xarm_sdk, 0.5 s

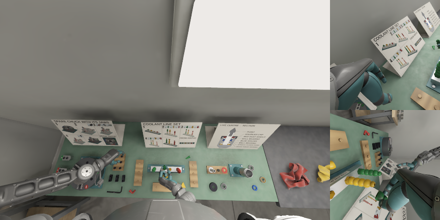R 123 4 994, 80 7 -59, -7 100 2, 4, tips 16 33 124, 16 59 125, 7 45 62, -10 43 56. L 187 293 1025, -11 -18 -98, -88 47 1, 18, tips 15 -23 124, 15 -70 126, 6 -43 74, -10 -41 66. Base. Head 0 69. Camera 216 0 1817, 36 0 -93, 0 -100 0
right.set_servo_cartesian([122.5, 3.7, 994.1, 178.2, 53.5, -177.5])
right.set_gripper_position(38)
right.move_thumb(15.8, 32.8, 124.1)
right.move_index(16.1, 59.1, 125.3)
right.move_middle(6.8, 45.1, 62.3)
right.move_ring(-9.9, 43.4, 56.0)
left.set_servo_cartesian([186.9, 293.1, 1024.6, 179.4, -11.8, -118.0])
left.set_gripper_position(163)
left.move_thumb(14.7, -23.4, 124.4)
left.move_index(15.0, -70.3, 125.6)
left.move_middle(6.2, -43.2, 73.9)
left.move_ring(-9.9, -40.6, 65.9)
base.move(0.0, 0.0, 0.0)
head.move(-0.1, 68.7)

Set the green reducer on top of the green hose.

right.set_servo_cartesian([99.3, 68.4, 1000.5, 169.2, 81.7, -190.6])
right.set_gripper_position(0)
right.move_thumb(16.8, 40.3, 122.1)
right.move_index(16.8, 52.2, 123.3)
right.move_middle(6.7, 45.1, 62.7)
right.move_ring(-9.9, 43.5, 56.0)
left.set_servo_cartesian([186.8, 293.2, 1024.7, 179.4, -11.8, -118.0])
left.set_gripper_position(164)
left.move_thumb(14.8, -23.5, 124.4)
left.move_index(14.8, -70.0, 125.5)
left.move_middle(6.6, -43.4, 74.4)
left.move_ring(-9.8, -40.6, 66.0)
base.move(0.0, -0.1, 0.0)
head.move(-0.2, 68.6)
